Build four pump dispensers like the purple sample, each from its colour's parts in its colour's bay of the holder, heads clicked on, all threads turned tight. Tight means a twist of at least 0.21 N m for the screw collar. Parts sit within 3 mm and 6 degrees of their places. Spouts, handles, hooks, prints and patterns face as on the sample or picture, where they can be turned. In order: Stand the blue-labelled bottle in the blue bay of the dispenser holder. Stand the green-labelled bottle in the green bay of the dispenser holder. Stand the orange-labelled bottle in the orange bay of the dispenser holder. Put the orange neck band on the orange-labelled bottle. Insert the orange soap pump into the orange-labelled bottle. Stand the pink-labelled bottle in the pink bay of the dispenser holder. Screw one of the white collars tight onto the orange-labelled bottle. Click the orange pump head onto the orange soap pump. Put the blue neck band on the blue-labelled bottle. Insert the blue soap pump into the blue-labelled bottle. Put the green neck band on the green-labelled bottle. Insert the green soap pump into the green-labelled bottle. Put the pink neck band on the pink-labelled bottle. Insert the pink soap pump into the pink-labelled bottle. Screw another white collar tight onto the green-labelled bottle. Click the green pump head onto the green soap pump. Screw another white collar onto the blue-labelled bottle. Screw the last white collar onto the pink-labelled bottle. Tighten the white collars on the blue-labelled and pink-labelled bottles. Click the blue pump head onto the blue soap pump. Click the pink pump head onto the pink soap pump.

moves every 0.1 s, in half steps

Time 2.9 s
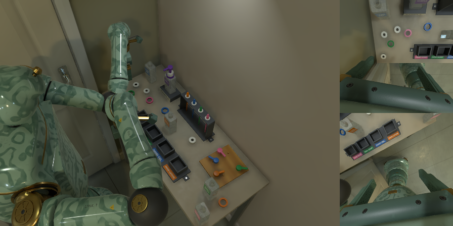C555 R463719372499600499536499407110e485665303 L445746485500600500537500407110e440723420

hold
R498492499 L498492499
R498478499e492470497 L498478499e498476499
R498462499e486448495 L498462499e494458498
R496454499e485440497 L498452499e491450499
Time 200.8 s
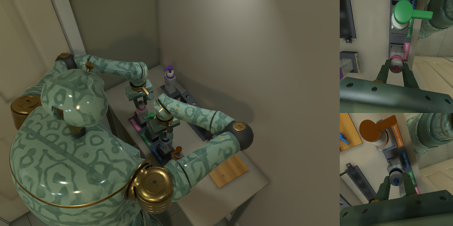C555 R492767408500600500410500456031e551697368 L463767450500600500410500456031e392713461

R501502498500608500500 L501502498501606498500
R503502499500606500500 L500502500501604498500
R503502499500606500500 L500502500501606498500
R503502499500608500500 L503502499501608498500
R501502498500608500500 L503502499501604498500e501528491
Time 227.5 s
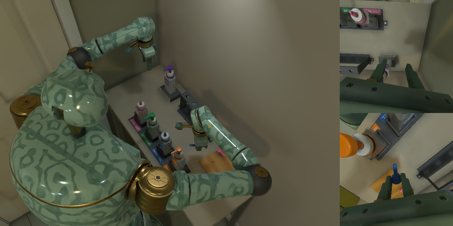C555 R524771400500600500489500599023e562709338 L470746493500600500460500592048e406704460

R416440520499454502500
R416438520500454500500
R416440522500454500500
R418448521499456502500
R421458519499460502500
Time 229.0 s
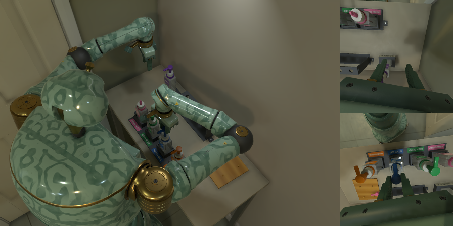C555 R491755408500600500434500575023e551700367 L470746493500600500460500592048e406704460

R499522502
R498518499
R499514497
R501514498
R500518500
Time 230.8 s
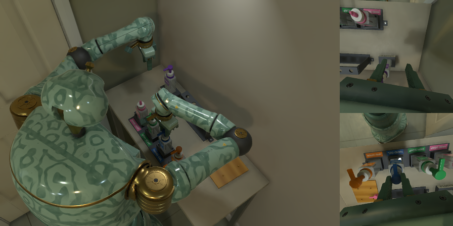C555 R491759408500600500434500575023e551703367 L470747493500600500460500592048e406704460

hold
hold
hold
R501500498
R501504498500500500518
hold
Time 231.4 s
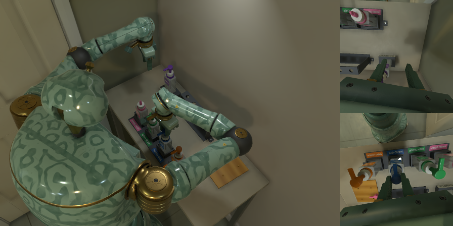C555 R491759408500600500434500575023e551703367 L470746493500600500460500592048e406704460

R498500499500500500500
hold
R500496500500498500500
R506478499500492500500
R516460499500480500500
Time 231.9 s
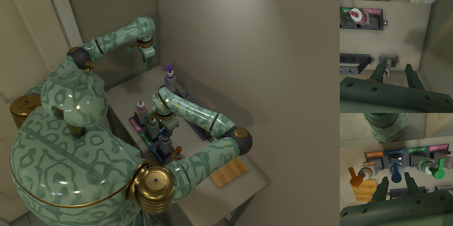C555 R492758408500600500433500574041e551702367 L470746493500600500460500592048e406704460

R544460496500460500500
R575476494500442500503
R594508495500434500500
R596536496501432498500
R593554496501434498500
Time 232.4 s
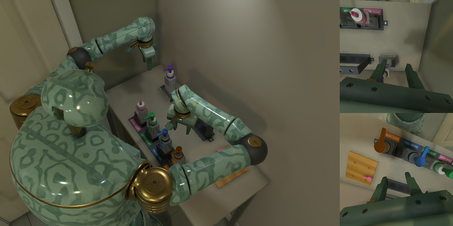C555 R511756408499600500405499532044e559695353 L470746492500600500460500592048e406704460

R588562496499434497500
R587566494499434497500
R586566496501436498500
R586566496500436500500
R586566496501436498500
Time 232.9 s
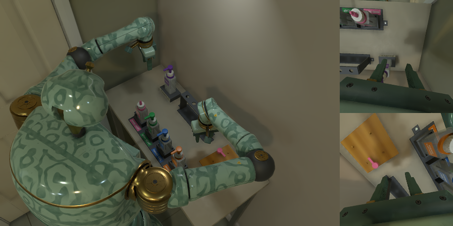C555 R532772407500600500402499478044e562698343 L470746493500600500460500592048e406704460

R581562495501438498500
R574558495501442498500
R558544497501456498500
R541530497501470498500
R520514499501484498500
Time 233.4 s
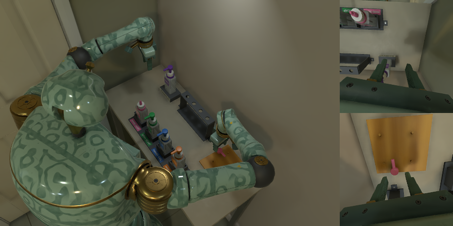C555 R552787406500600500425500433044e563702340 L470746493500600500460500592048e406704460

hold
hold
R497498501500500500500
hold
R498502499
R498522499
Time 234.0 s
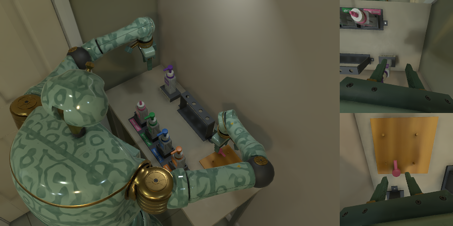C555 R552788406500600500427500431044e563702340 L470746493500600500460500592048e406704460

R497540501500502500500
R499542502
R499534502
R498518499
R499506497
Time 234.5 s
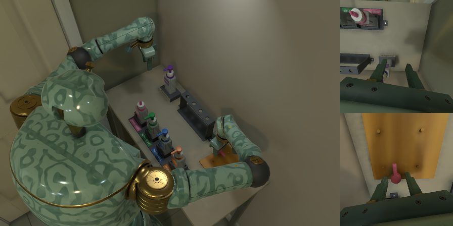C555 R552797406500600500427500432044e561707343 L470746493500600500460500592048e406704460

hold
R500498500500500500467
hold
hold
hold
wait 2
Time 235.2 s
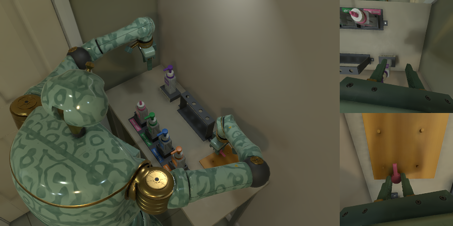C555 R552797406500600500427500432023e561707343 L470746493500600500460500592048e406704460

R496476499500504500500
R491450503500512500500
R472428512500526500500
R450418523500538500500
R435420530499544502500
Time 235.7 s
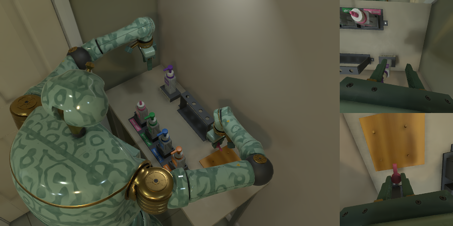C555 R548785408500600500418500443023e562702343 L470746492500600500460500592048e406704460

R426424536499546502500
R418434538499546502500
R414442540500546500500
R410452542500544500500
R408458545500544500500
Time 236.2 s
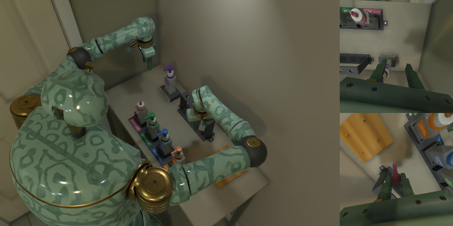C555 R525767419500600500401500485023e558697356 L470746493500600500460500592048e406704460

R405460546501546503500
R405462546501546503500
R406464544500544500500
R405462546500544500500
R405464546502544501500
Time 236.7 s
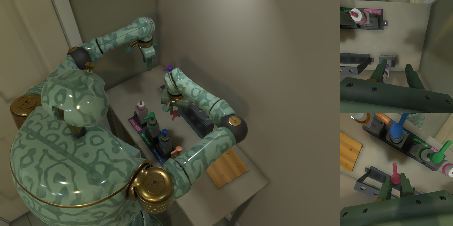C555 R500756432500600499404500527023e545695375 L470746493500600500460500592048e406704460

R406470544502544501500
R403480545502544501500
R401488548500546500500
R402494546500544500500
R410498542502540501500
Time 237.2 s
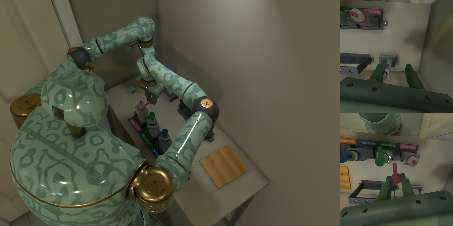C555 R474752444500600499422501563023e524695392 L470746493500600500460500592048e406704460

R431498533502530501500
R454498521502520501500
R479500510502510501500
hold
hold
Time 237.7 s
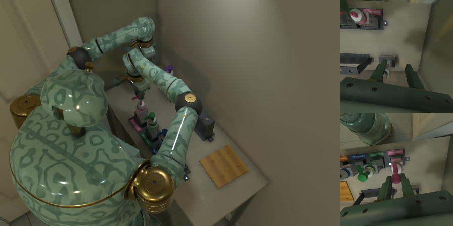C555 R463751449500600500434500575023e513696396 L470746493500600500460500592048e406704460

hold
R500510500
R499522502500502500500
R499526502
R500522500
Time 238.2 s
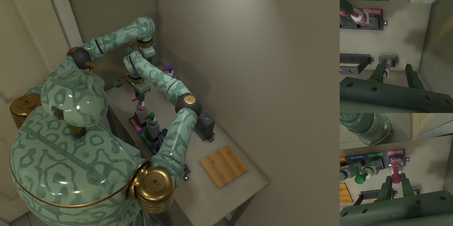C555 R463755450500600500435500576023e512699396 L470746493500600500460500592048e406704460

R498518499
R499514497
R501514498
R501520498
R500522500
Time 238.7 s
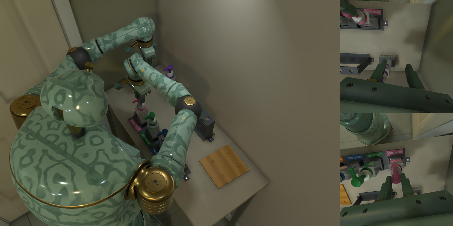C555 R463758450499600500435499576023e512700396 L470746492500600500460500592048e406704460

R500524500
R499522497
R498526499
hold
hold
